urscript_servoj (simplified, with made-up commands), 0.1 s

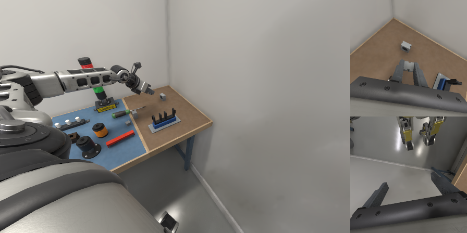R joints -10 138 53 132 -33 80 -115, 236 -155 327, 0 0 -100, 0 100 0, 110. L joints 54 86 -65 91 -97 35 5, 518 510 126, 71 -2 -71, -3 -100 -1, 23. Torso joints 388. Base. Head 35 42. Camera 108 48 468, 61 43 -67, 57 -82 0
right: servoj([-0.1768, 2.4135, 0.9286, 2.2960, -0.5719, 1.3972, -2.0151])
right: rq_move(0)
left: servoj([0.9490, 1.4997, -1.1297, 1.5921, -1.6939, 0.6105, 0.0930])
left: rq_move(202)
set_torso([0.388])
set_base([0.000, 0.000, 0.0000])
set_head([0.6113, 0.7318])

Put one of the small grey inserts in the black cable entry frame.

left: servoj([0.9229, 1.5718, -1.1298, 1.7578, -1.6511, 0.5843, 0.0537])
left: rq_move(215)
set_base([0.000, 0.000, -0.0004])
